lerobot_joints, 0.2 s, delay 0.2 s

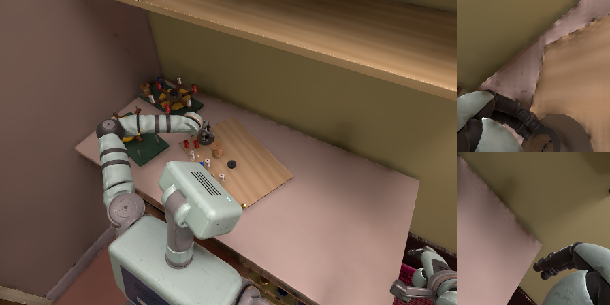R joints -66 88 133 104 155 -123 59, 324 -457 332, 0 0 -100, 100 0 0, 81, tips 13 -10 103, 18 89 104, 3 90 105. L joints 104 82 -89 105 84 -76 100, 623 315 28, 0 0 -100, -94 -35 0, 39, tips 13 -12 105, 20 -63 105, 5 -63 105. Torso joints 112. Base. Camera 25 -220 919, 51 35 -79, 53 -84 -3
{"right_j1.pos": -65.8, "right_j2.pos": 88.4, "right_j3.pos": 133.1, "right_j4.pos": 103.8, "right_j5.pos": 155.4, "right_j6.pos": -123.2, "right_j7.pos": 58.6, "right_grip.pos": 100, "right_thumb_x.pos": 12.6, "right_thumb_y.pos": -10.3, "right_thumb_z.pos": 103.3, "right_index_x.pos": 17.8, "right_index_y.pos": 89.0, "right_index_z.pos": 104.3, "right_middle_x.pos": 3.4, "right_middle_y.pos": 89.6, "right_middle_z.pos": 105.3, "left_j1.pos": 104.5, "left_j2.pos": 81.9, "left_j3.pos": -89.1, "left_j4.pos": 105.5, "left_j5.pos": 84.1, "left_j6.pos": -76.3, "left_j7.pos": 99.5, "left_grip.pos": 48, "left_thumb_x.pos": 12.5, "left_thumb_y.pos": -11.9, "left_thumb_z.pos": 104.6, "left_index_x.pos": 19.8, "left_index_y.pos": -63.4, "left_index_z.pos": 105.1, "left_middle_x.pos": 5.1, "left_middle_y.pos": -63.2, "left_middle_z.pos": 105.2, "t1.pos": 112.5, "forward.pos": 0.0, "left.pos": 0.0, "turn_left.pos": 0.0}

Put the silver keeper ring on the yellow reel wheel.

{"right_j1.pos": -65.8, "right_j2.pos": 88.4, "right_j3.pos": 133.1, "right_j4.pos": 103.8, "right_j5.pos": 155.5, "right_j6.pos": -123.2, "right_j7.pos": 58.6, "right_grip.pos": 100, "right_thumb_x.pos": 12.6, "right_thumb_y.pos": -10.3, "right_thumb_z.pos": 103.3, "right_index_x.pos": 17.8, "right_index_y.pos": 89.0, "right_index_z.pos": 104.3, "right_middle_x.pos": 3.4, "right_middle_y.pos": 89.6, "right_middle_z.pos": 105.3, "left_j1.pos": 104.9, "left_j2.pos": 82.1, "left_j3.pos": -88.9, "left_j4.pos": 105.6, "left_j5.pos": 84.8, "left_j6.pos": -76.8, "left_j7.pos": 99.3, "left_grip.pos": 28, "left_thumb_x.pos": 13.7, "left_thumb_y.pos": -25.7, "left_thumb_z.pos": 102.6, "left_index_x.pos": 19.8, "left_index_y.pos": -55.5, "left_index_z.pos": 104.4, "left_middle_x.pos": 5.2, "left_middle_y.pos": -56.2, "left_middle_z.pos": 104.1, "t1.pos": 112.5, "forward.pos": 0.0, "left.pos": 0.0, "turn_left.pos": 0.0}
